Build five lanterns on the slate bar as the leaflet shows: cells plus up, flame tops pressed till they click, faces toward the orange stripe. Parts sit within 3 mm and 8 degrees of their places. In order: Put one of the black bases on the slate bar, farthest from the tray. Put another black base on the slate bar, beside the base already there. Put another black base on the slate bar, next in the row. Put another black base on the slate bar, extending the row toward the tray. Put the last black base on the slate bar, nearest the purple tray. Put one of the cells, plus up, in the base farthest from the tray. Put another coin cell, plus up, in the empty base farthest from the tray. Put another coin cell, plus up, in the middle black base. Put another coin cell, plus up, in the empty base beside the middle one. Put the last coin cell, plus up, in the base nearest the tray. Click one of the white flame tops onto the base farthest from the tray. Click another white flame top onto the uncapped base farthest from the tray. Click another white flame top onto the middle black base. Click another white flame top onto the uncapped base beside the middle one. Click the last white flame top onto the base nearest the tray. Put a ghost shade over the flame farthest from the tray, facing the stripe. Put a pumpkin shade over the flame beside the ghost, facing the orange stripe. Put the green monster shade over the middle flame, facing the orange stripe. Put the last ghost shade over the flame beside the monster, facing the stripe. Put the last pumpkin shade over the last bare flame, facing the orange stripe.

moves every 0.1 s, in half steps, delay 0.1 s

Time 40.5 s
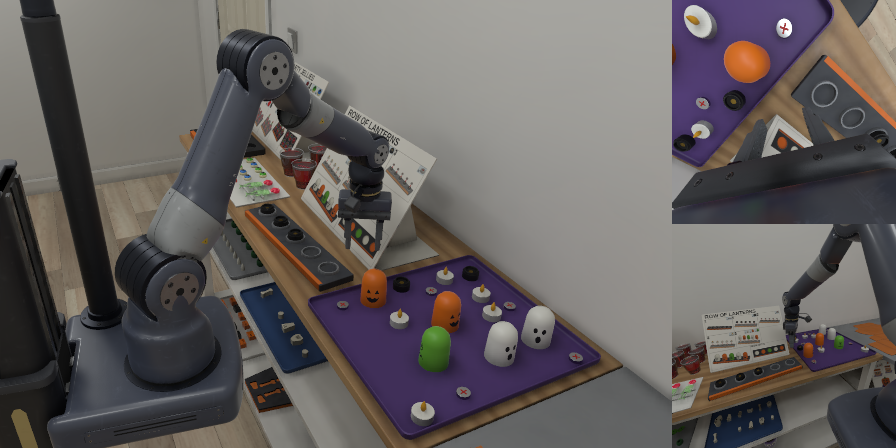C529 R520666517501600500400501503053e470557472

R573506467500466500500
R573518471499472498500
R566530476499478498500
R544540485
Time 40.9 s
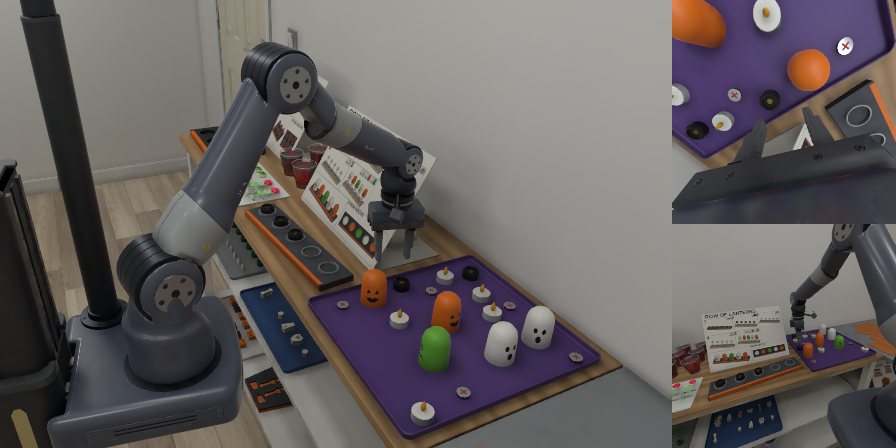C529 R536669510500600500402500480053e479562471

R520542490
R505532496
R499522498
R497512499
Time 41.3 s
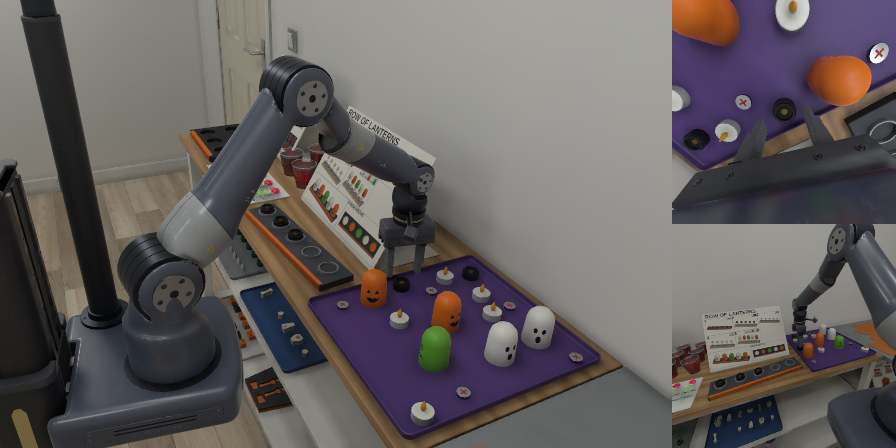C529 R541678509501600500403500477053e486567472

R497508499
hold
R499500498
hold
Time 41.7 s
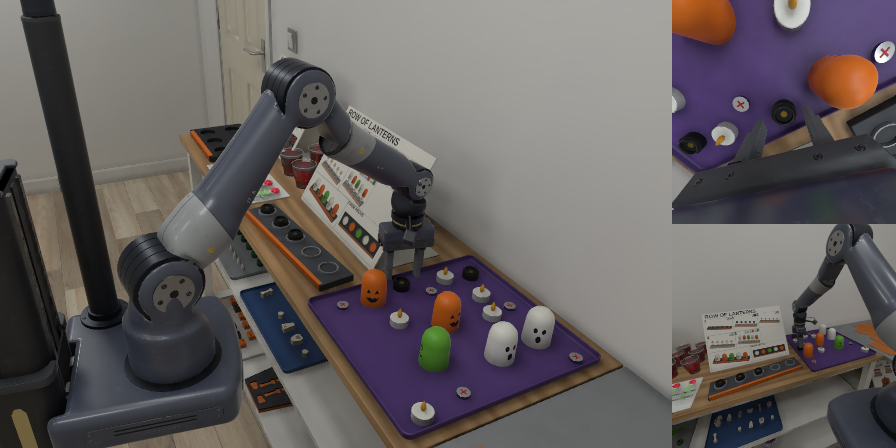C529 R541679509501600500403501477053e486568473

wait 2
R499512498500498500500
R499524498
R499524498
R499516498
